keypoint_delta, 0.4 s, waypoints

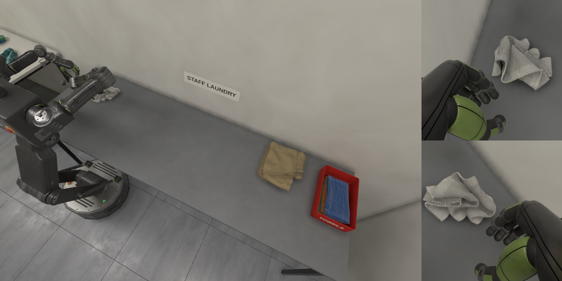R -732 1050 1029, -1 100 0, 12 0 99, 42, tips 15 18 124, 21 75 125, 4 76 125, -13 76 122, -28 78 109. L -942 1043 1209, 0 100 1, -98 0 -21, 25, tips 15 -29 123, 21 -68 125, 4 -70 125, -13 -70 122, -27 -73 109. Base. Camera 1215, 6 83 55, 100 -7 0

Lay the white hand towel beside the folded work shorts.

R506501496496500502502499501 L512504494498501491506500511t500506501i500498501
